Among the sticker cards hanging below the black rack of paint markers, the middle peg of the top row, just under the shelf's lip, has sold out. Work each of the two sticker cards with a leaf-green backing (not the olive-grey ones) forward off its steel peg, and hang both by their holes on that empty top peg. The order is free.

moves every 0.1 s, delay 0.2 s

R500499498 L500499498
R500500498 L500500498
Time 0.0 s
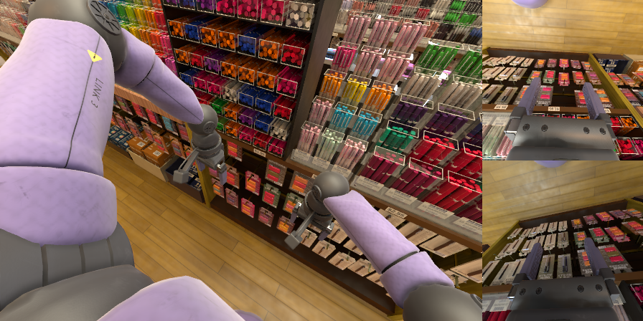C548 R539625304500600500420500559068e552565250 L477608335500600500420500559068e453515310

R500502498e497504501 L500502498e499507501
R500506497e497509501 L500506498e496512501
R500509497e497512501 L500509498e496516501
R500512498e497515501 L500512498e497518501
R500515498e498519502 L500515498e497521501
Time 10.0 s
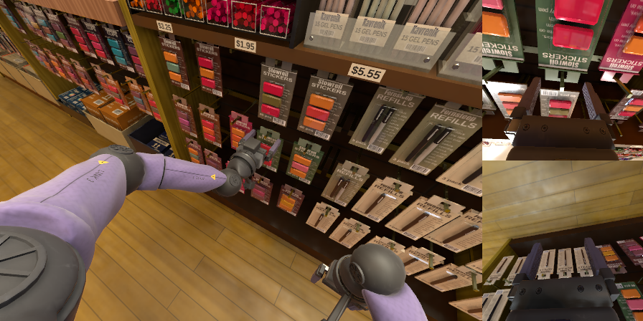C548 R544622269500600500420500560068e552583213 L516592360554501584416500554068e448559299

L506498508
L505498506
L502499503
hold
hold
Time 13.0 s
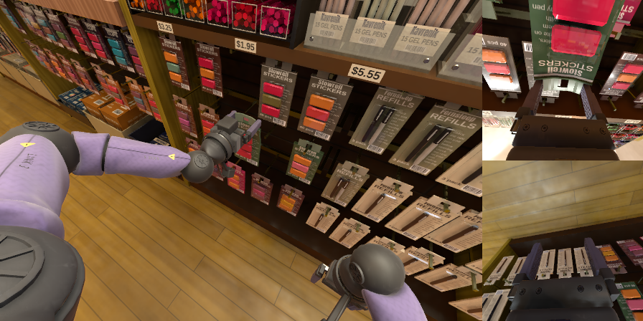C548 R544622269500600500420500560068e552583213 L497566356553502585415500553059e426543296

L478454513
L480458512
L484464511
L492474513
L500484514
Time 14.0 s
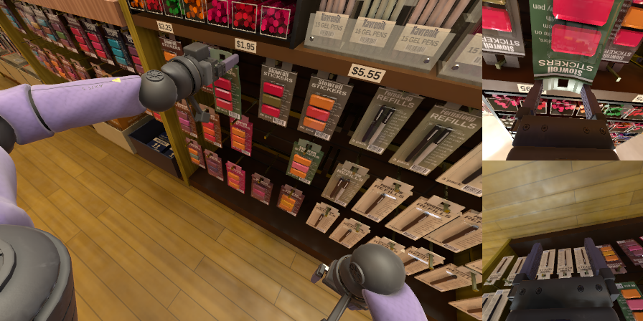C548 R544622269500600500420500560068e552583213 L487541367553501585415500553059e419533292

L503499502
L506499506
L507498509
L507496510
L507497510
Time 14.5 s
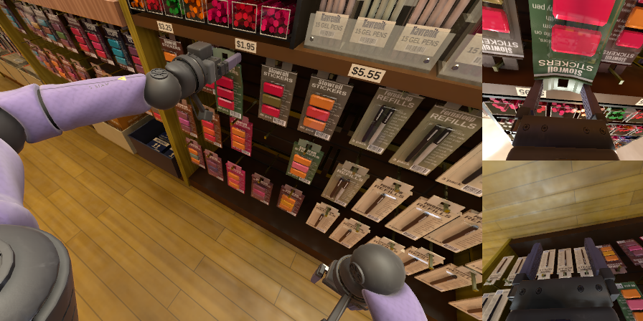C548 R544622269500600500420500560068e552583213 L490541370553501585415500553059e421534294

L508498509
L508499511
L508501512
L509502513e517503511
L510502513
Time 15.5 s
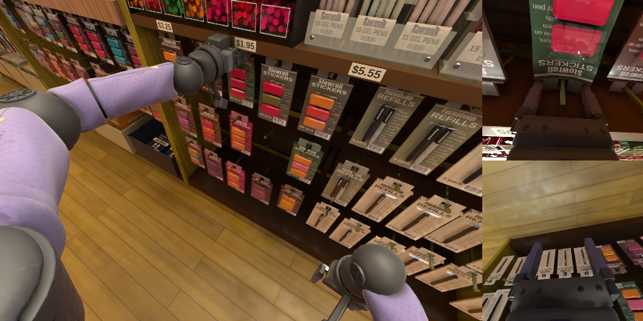C548 R544622269500600500420500560068e552583213 L497541382553501585415500553059e432537301

L500498498500500500509
hold
hold
hold
L499499496
L496499492
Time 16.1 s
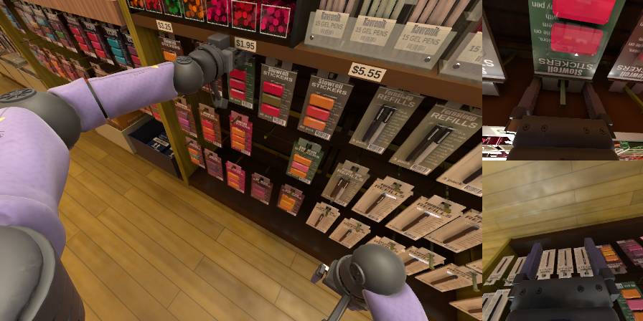C548 R544622269500600500420500560068e552583213 L497541382553501585415500553068e432537301

L491499485
L486499476
L484499470
L483501467
L490507467
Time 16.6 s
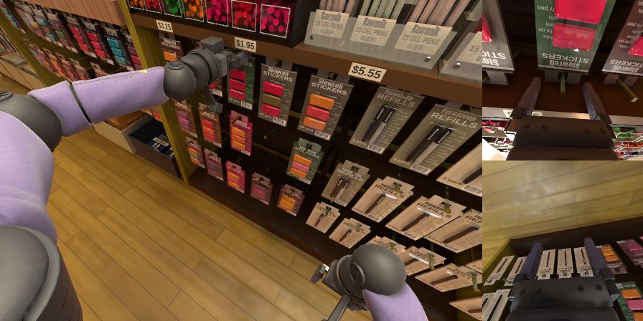C548 R544622269500600500420500560068e552583213 L492542374553501585415500553068e423535295

L502513470
L514521474
L524529477
L531532478
L533533477
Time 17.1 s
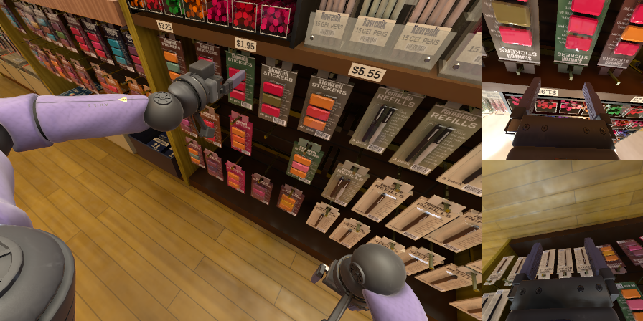C548 R544622269500600500420500560068e552583214 L494551357553501585415500553068e420536293

L532533477e527524514
L532532477
R500500499 L532532478
L532533478
L532533478
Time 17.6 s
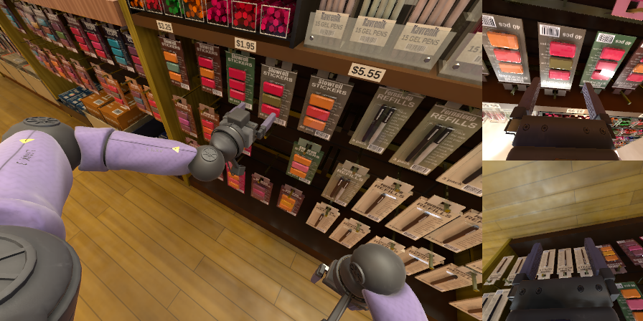C548 R544622269500600500420500560068e552583213 L510568346553501585415500553068e435550299

L532532478
L532531481e536524495
L532528487e537520494
L528520496e532514494
L522512506
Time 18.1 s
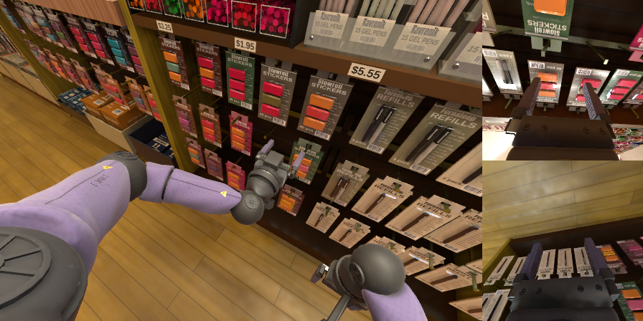C548 R544622269500600500420500560068e552583214 L528587336553501585415500553068e454565297

L514505509
L506501506
L501499503
hold
hold
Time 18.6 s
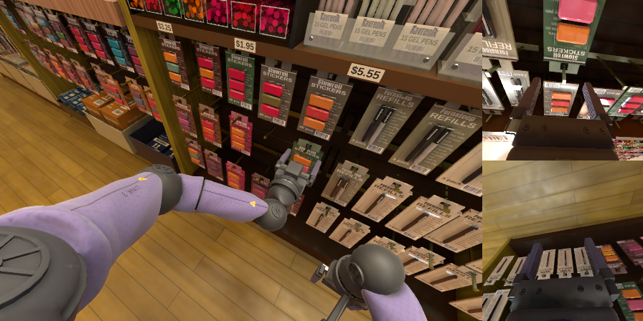C548 R544622269500600500420500560068e552583213 L537592338553501585415500553068e461567296

hold
hold
hold
L499498500
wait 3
L502499503
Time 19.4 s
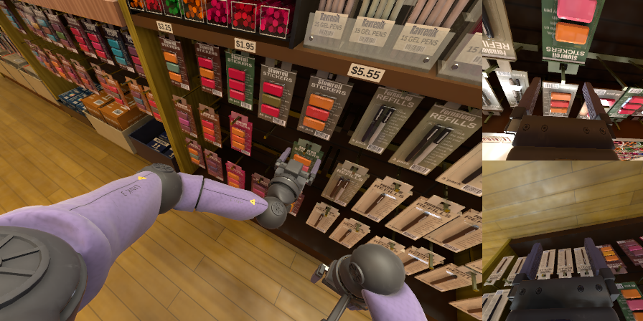C548 R544622269500600500420500560068e552583214 L537592339553501585415500553068e461567296

L504499507
L507499512
L509499515
L509499514
L507499511
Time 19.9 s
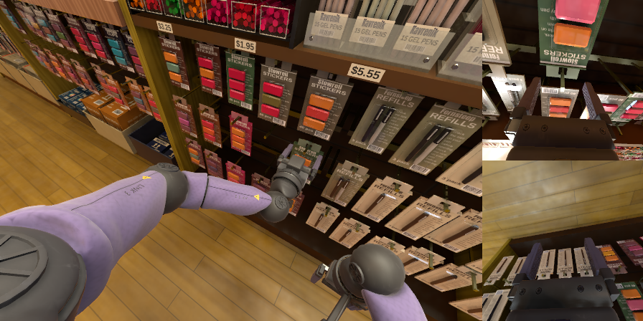C548 R544622269500600500420500560068e552583213 L540592344553501585415500553068e465567296

L506498510
L505498509
L504499507
L504499505
L502498502
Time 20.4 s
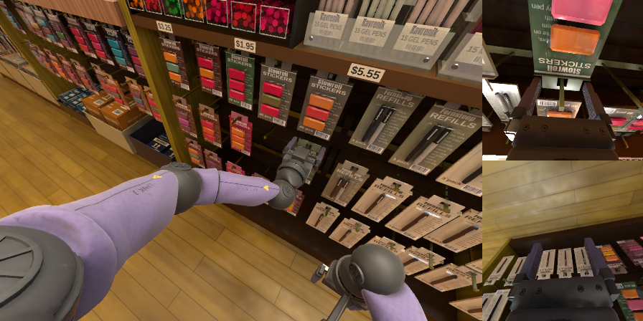C548 R544622269500600500420500560068e551583213 L544592350553501585415500553068e470566296

hold
hold
L499498499500500500497
hold
hold
L500499499500500500497
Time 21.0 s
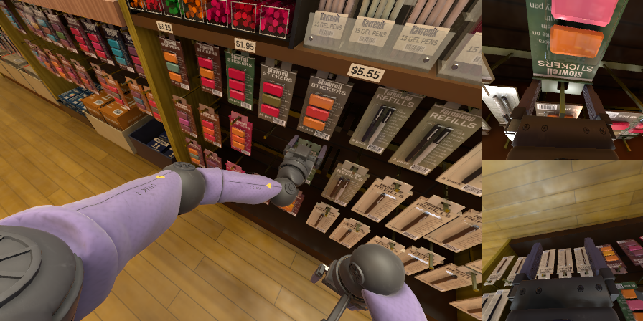C548 R544622269500600500420500560068e552583213 L544592351553501585415500553067e471566296

hold
L499498498500500500497
hold
L499499499
hold
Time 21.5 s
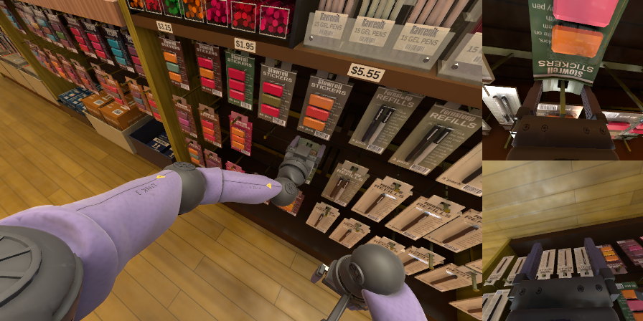C548 R544622269500600500420500560068e551583213 L544592351553501585415500553059e471566296

hold
L498496496
L496494492
L493493489e492497504
L491494487
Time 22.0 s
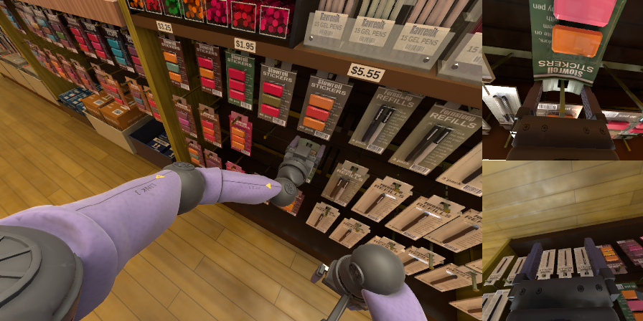C548 R544622269500600500420500560068e551583213 L544591350553502585415500553059e469566296

L489496482
L486498478
L484499476
L484498477
L481492485
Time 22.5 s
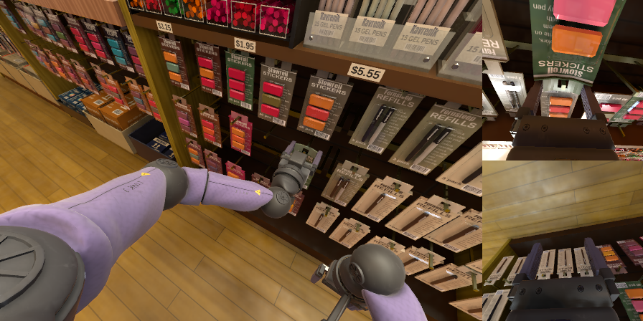C548 R544622269500600500420500560068e552583213 L538590341553502585415500553059e460566297

L478485495
L474477506e475482508
L470470515
L467466520
L466465521
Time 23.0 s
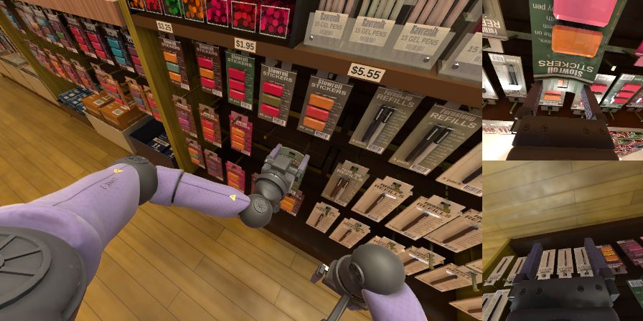C548 R544622269500600500420500560068e552583213 L524581339553502585415500553059e446559299

L466465520
L466464520501500500500
L467464520
L467464520
L467465520
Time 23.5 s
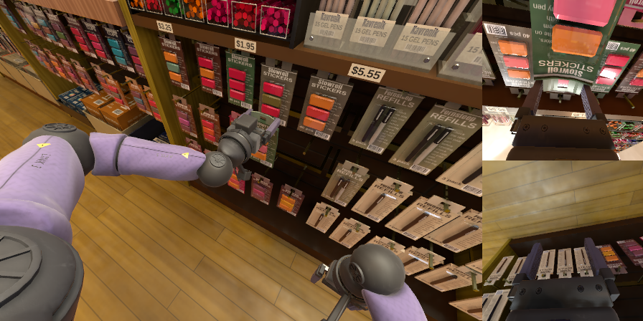C548 R544622269500600500420500560068e552583213 L505562351553502585415500553059e428543297

L467466520
L469468518
L474471517
L485480517
L496488517
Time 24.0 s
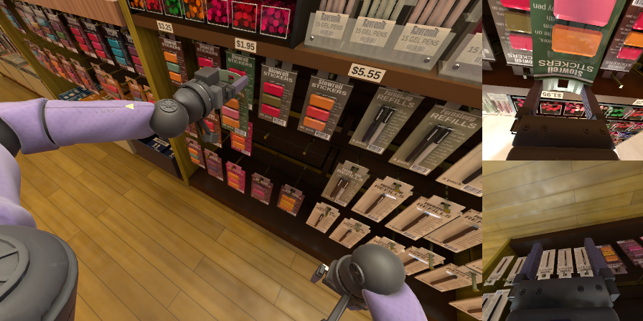C548 R544622269500600500420500560068e552583213 L489545361553502585415500553059e417532290

L501494511
L502498504
hold
hold
hold
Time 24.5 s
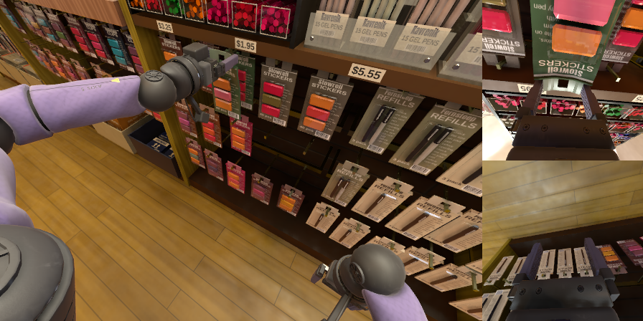C548 R544622269500600500420500560068e552583213 L487541367553501585415500553059e419533291

hold
hold
L501499498
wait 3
L503498502
L506497506
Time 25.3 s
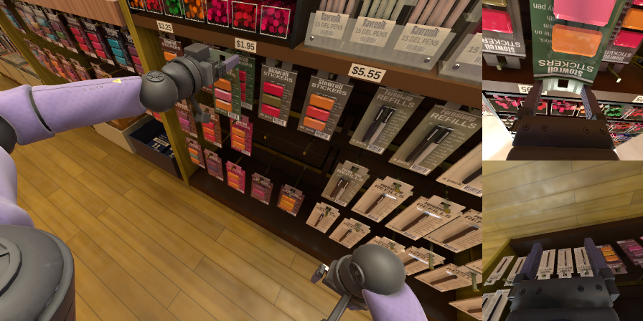C548 R544622269500600500420500560068e552583213 L488541367553501585415500553059e419533292

L506497509
L506496509
L507497509
L508499509
L507501510
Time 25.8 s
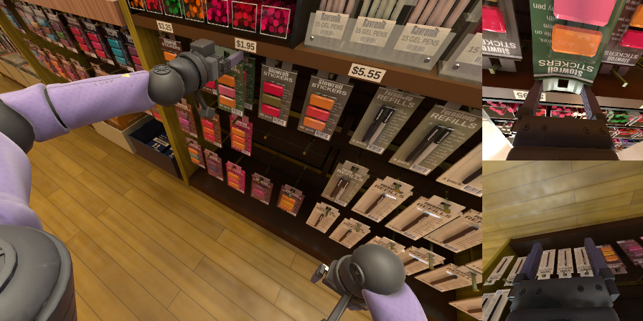C548 R544622269500600500420500560068e552583213 L491540372553501585415500553059e423535295

L507503510e513502509
L505502506e511502507
L502500502e507503504
hold
L500499499
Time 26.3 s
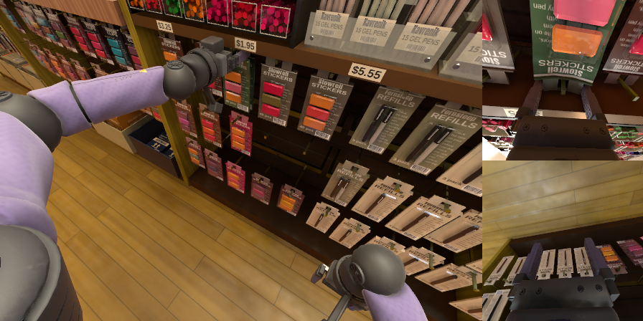C548 R544622269500600500420500560068e552583213 L494542377553501585415500553059e428537298

hold
hold
L500499499500500500509
hold
hold
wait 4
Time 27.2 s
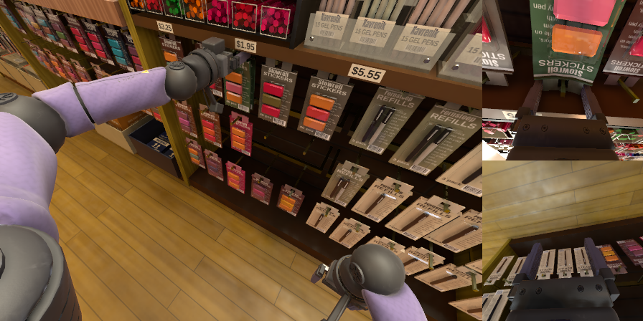C548 R544622269500600500420500560068e552583213 L494542378553501585415500553064e428537298

hold
L499499496
L497499493
L493498488
L489498481
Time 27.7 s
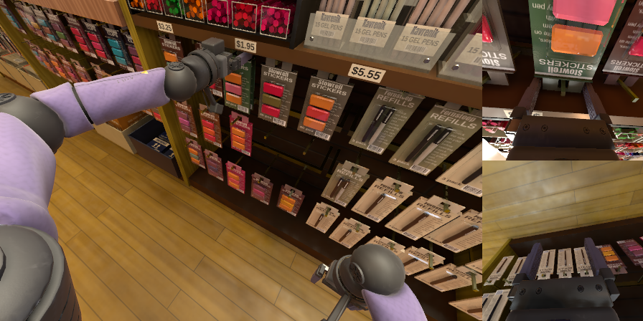C548 R544622269500600500420500560068e552583213 L493542376553501585415500553068e427537298

L486499476
L484499473
L485499474
L487500478
L491500485
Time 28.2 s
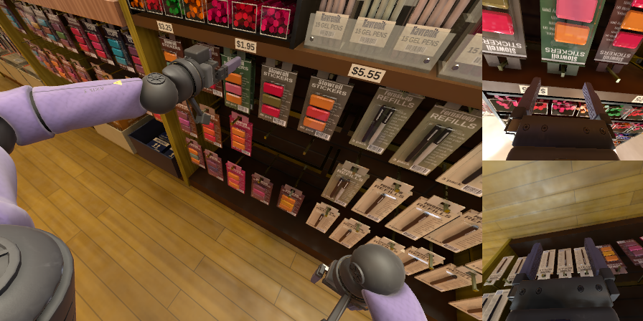C548 R544622269500600500420500560068e552583213 L485542363553501585415500553068e417532290

L496499492
L498499496
hold
hold
hold
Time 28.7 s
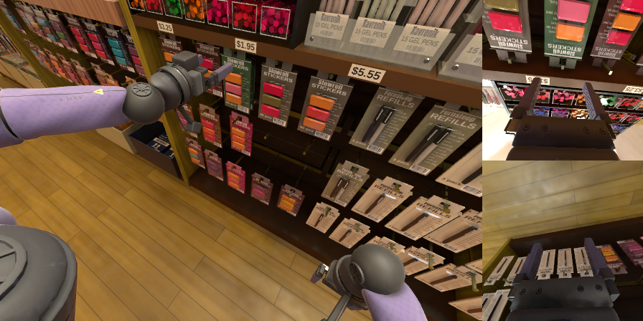C548 R544622269500600500420500560068e552583213 L483542360553501585415500553068e414529286

hold
hold
hold
hold
hold
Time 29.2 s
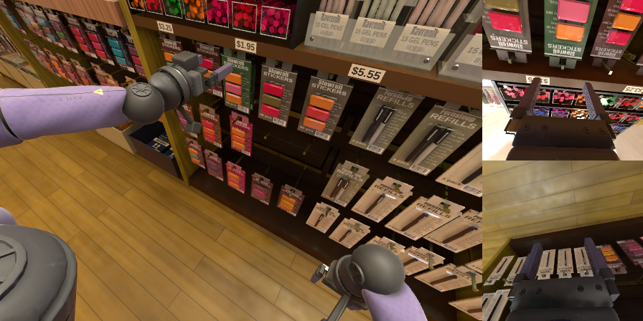C548 R544622269500600500420500560068e552583213 L483542360553501585415500553068e414529286

hold
hold
hold
hold
hold
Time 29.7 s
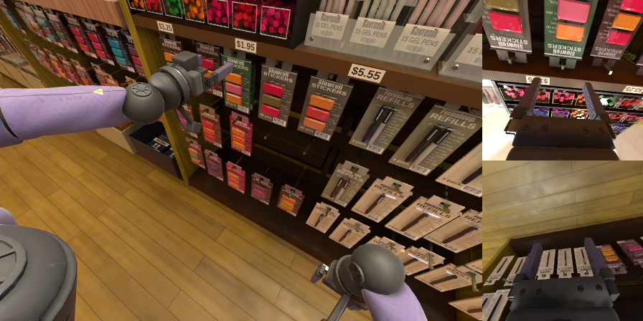C548 R544622269500600500420500560068e552583213 L483542360553501585415500553068e414529286

done
